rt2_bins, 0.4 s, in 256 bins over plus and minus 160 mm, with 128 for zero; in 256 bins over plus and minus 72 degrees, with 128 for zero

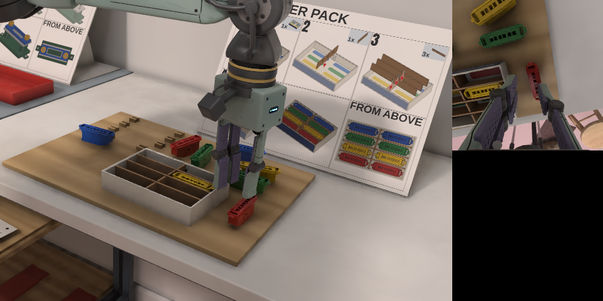R 631 -259 892, 0 0 -100, -30 -95 0, 31. Camera 44 -477 1236, 83 34 -43, 42 -90 10

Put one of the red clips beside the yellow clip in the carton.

0 127 120 123 128 128 148 189
